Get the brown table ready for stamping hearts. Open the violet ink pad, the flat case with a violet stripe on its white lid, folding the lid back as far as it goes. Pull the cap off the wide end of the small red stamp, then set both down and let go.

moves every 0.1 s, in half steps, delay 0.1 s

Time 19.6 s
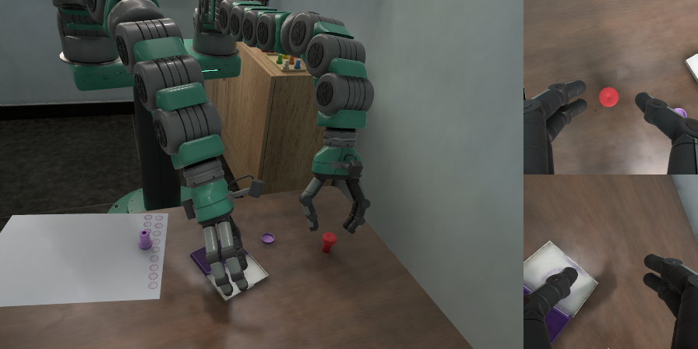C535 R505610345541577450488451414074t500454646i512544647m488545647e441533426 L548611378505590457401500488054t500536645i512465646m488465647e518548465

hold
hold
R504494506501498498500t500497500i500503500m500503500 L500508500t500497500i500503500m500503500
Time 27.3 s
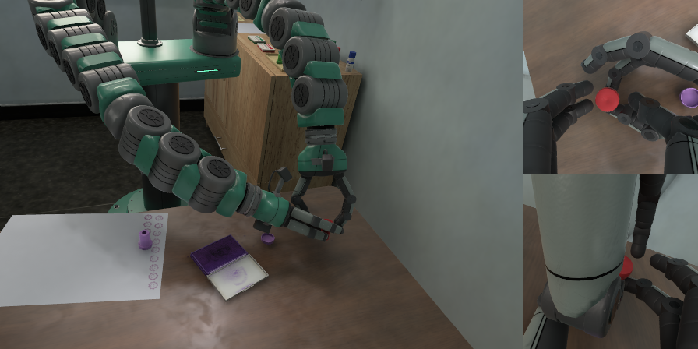C535 R545618382594534500519447418026t500490646i512551647m488514642e434573421 L545612382515587454402519504038t500528645i512473647m488473646e507535469

R498496506485500499500 L499500504516490508500e515544478
L497498501507496505500e510526489
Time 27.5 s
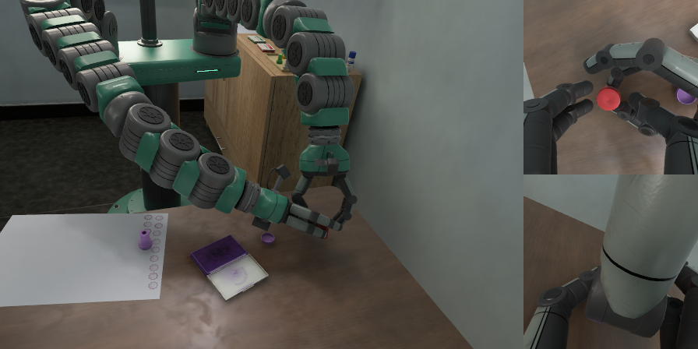C535 R544618383594534496519440422026t500490646i512551647m488514642e432573422 L545612383513592463401514499038t500528645i512473647m488473646e508539465

Le506512496
hold
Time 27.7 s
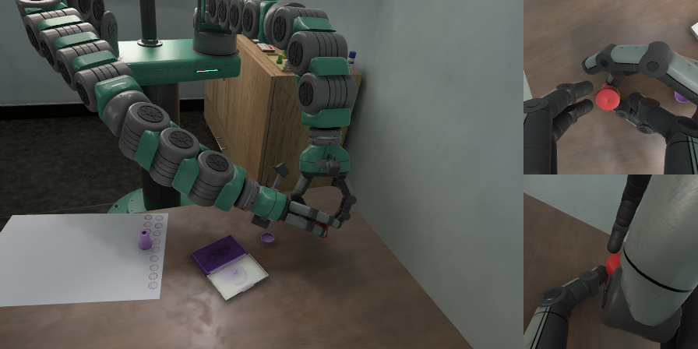C535 R544617383594534495518438424026t500490646i512551647m488514642e431574423 L544612383513593466401513498038t500528645i512473647m488473646e509542464

L502500501500500500500
hold
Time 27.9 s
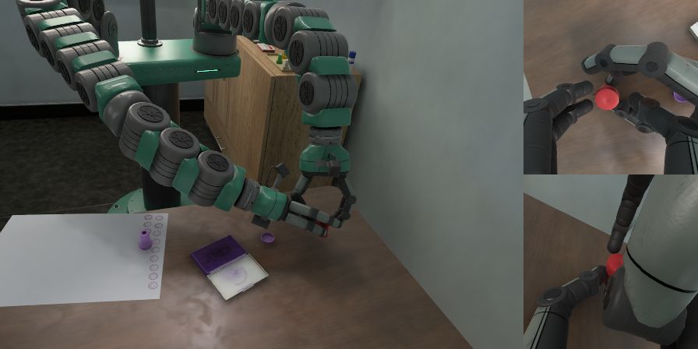C535 R544617383594534495518438424026t500490646i512551647m488514642e431574423 L544612383512593466401512498038t500528645i512473647m488473646e509542464

hold
R502502501
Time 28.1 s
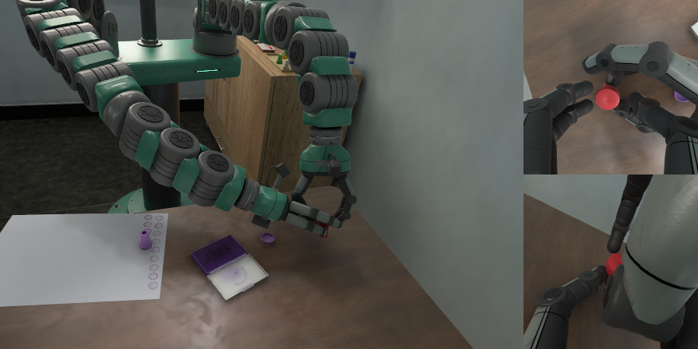C535 R544617383594534495518438424026t500490646i512551647m488514642e431574423 L544612383512593466401512498038t500528645i512473647m488473646e509542464

hold
hold
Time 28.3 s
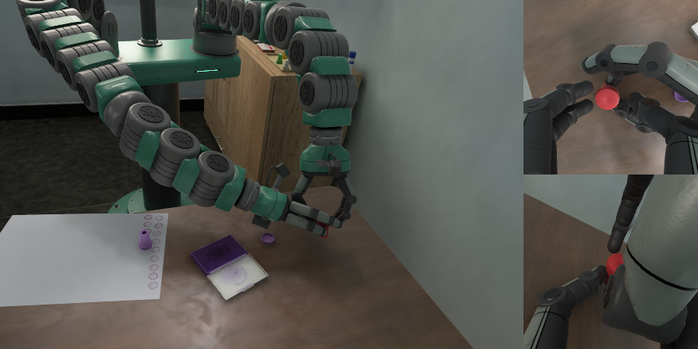C535 R545617383594534495518438424026t500490646i512551647m488514642e431574423 L544612383512593466401512498038t500528645i512473647m488473646e509542464

hold
L504502501497502503500t500495500i500505500m500505500
L506502502495504509500
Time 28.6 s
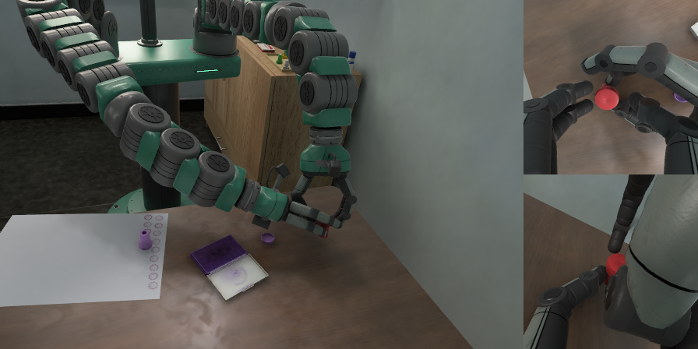C535 R545617383594534495518438424026t500490646i512551647m488514642e432574423 L544612383512593466401512498038t500528645i512473647m488473646e509542464

Lt500495500i500505500
Lt500495500i500505500m500505500
